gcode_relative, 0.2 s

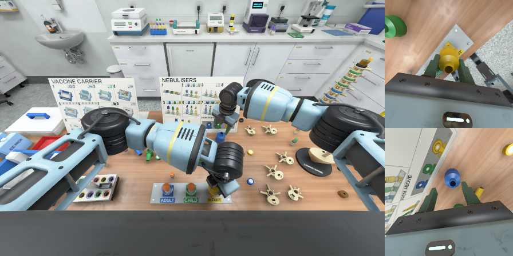R 581 -145 91, 0 2 -100, -69 -72 -1, 59. L 310 -90 88, 0 0 -100, -88 -48 1, 43. Base. Head 0 50. Camera 168 0 592, 64 0 -77, 0 -100 0

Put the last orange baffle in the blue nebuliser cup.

T2 G91 G1 X-0.1 Y0.0 Z-0.3 A0.1 B0.0 C-22.1 S38.0
